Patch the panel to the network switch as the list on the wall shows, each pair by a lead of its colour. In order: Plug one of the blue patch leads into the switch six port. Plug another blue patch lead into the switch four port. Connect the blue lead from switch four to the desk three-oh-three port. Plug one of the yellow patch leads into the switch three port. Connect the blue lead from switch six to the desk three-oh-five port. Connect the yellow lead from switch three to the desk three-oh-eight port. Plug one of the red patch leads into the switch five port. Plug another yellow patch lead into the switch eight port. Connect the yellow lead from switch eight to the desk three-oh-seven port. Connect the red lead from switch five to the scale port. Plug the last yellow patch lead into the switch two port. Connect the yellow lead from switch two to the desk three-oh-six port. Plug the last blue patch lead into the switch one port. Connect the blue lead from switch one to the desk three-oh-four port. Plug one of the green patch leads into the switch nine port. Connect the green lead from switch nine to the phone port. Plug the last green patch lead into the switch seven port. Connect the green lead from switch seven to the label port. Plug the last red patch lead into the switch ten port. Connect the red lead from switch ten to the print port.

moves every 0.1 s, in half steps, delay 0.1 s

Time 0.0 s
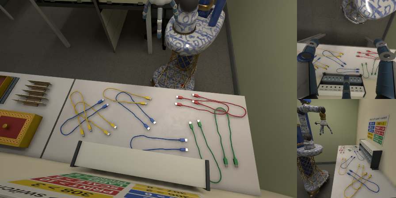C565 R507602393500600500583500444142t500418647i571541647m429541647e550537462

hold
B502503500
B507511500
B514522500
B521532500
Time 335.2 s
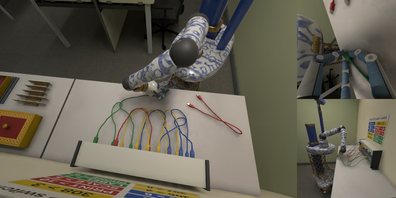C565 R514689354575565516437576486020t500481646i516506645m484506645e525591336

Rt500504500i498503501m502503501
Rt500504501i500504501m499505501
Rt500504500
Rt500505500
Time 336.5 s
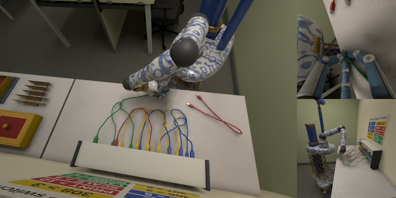C565 R515688354575565516437576486007t500493644i513504646m487505645e525591336

R499472501t500504498i487495493m513496494
R499476499
R500482500i486495493
R500490500i486496493
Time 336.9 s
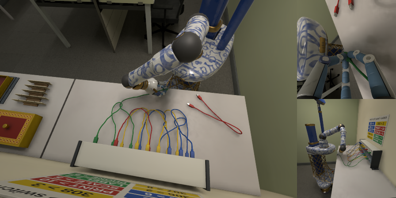C565 R515683354574565516437576487007t500493644i513504646m487505645e526586338

R500496500t500503499
hold
hold
R499482501499518499500t500505497i484495491m516495491
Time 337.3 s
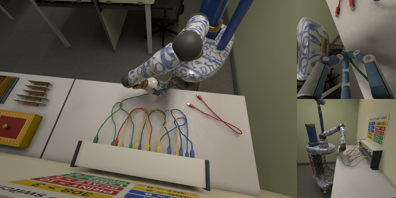C565 R515682354575565516437576487007t500493645i512504646m486505646e527585338

R496462499500538497500t500508496i480493489m519493489e488474519
R483454489501546499500i480493488m520493488
R465454472501546499500
R450452457500546497500i480493488
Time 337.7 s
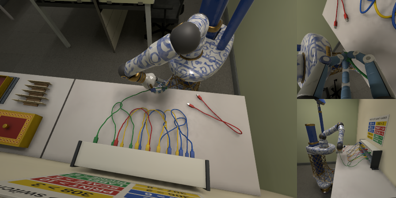C565 R512674351577564495436577505006t500494644i512504646m487505645e524581342

R440452447500548497500m520493488
R435452443500548497500e471474536
R434452442499548499500i479493487
R431452439499550499500
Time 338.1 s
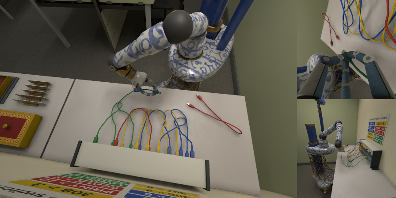C565 R496662337570563465445578530006t500494644i512504645m487505645e517574350

R432456438499550499500
R432458438499552499500
R431458436497552500500
R431460436497550500500t500506497m521494488e507488504
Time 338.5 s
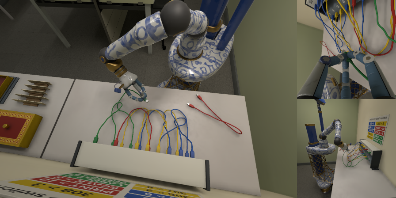C565 R482654324555562444458578546006t500494644i512504645m487505645e516571353

R432466435499550499500e511492500
R432468432497550500500e514492500
R429470432497552500500i479494487e516492498
R431472431497552500500e518492493
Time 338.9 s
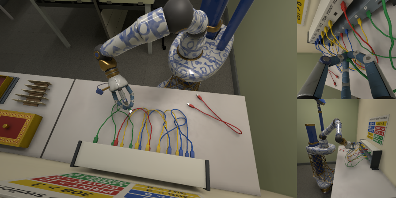C565 R464645308528561426482579558006t500494644i512504645m487505645e518569354

R436478431497550500500i478494487m522494487e522496488
R446488435499544501500t500505497i479494487e524502487
R458498437499540501500i479494488m521495488e525506483
R472512440499536501500e528510477
